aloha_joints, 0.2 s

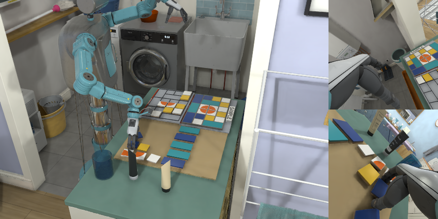R joints 35 75 -66 96 41 -83 131, 326 -567 26, 0 0 -100, -15 -99 0, 63, tips 15 7 124, 21 86 125, 4 86 125. L joints 103 9 -54 72 55 -108 49, 538 62 497, 0 0 -100, -100 0 0, 96, tips 15 12 123, 21 -106 124, 4 -106 125. Torso joints 497. Base. Camera 550 -1942 1084, -4 85 -52, 100 4 -1
[1.791, 0.161, -0.951, 1.265, 0.952, -1.892, 0.858, 1.00, 0.015, 0.012, 0.123, 0.021, -0.106, 0.124, 0.004, -0.106, 0.125, 0.608, 1.312, -1.148, 1.669, 0.718, -1.451, 2.281, 0.66, 0.015, 0.007, 0.124, 0.021, 0.086, 0.125, 0.004, 0.086, 0.125, 0.497, 0.000, 0.000, 0.000]

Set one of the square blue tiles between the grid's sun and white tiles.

[1.791, 0.161, -0.951, 1.264, 0.952, -1.892, 0.857, 1.00, 0.015, 0.012, 0.123, 0.021, -0.106, 0.124, 0.004, -0.106, 0.125, 0.608, 1.312, -1.148, 1.669, 0.718, -1.451, 2.281, 0.53, 0.015, 0.016, 0.124, 0.021, 0.078, 0.125, 0.004, 0.077, 0.125, 0.497, 0.000, 0.000, 0.000]
